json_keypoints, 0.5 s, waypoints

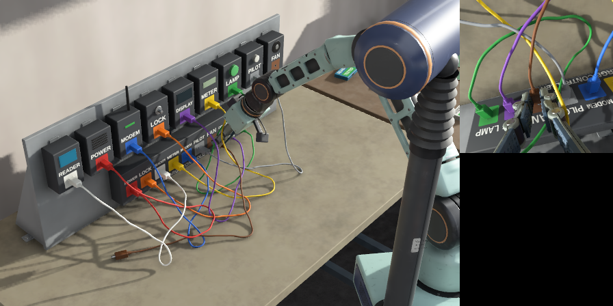R 622 392 93, 43 38 -82, -66 76 0, 15. Base. Camera -992 559 1209, 81 -9 -58, -12 -99 0
{"arm": {"points": [569.4, 346.8, 191.6, 632.9, 378.9, 93.4, 610.2, 405.0, 93.4]}, "base": [0.0, 0.0, 0.000]}

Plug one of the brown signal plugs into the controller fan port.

{"arm": {"points": [579.5, 356.2, 191.5, 638.6, 394.0, 93.6, 625.5, 409.1, 93.6]}, "base": [-0.2, 0.2, 0.000]}
